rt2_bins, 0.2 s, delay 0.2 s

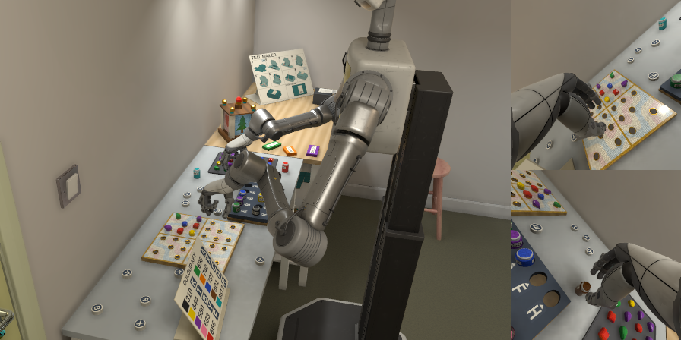R 519 -267 78, 0 0 -100, 94 35 0, 38, tips 14 24 134, 26 78 136, 6 78 135, -11 43 71. L 484 157 141, 1 -1 -100, -98 18 -1, 37, tips 14 -24 134, 26 -78 135, 7 -78 135, -11 -44 71. Base. Camera 159 1407 990, 14 -87 -47, -98 -19 4

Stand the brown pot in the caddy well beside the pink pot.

0 129 128 114 128 128 126 169 128 129 128 129 125 128 128 126 128 128 128 128 128 128 128 128 128 128 163 128 128 128 128 128 128 128 128 128 128 128 128 128 128 128
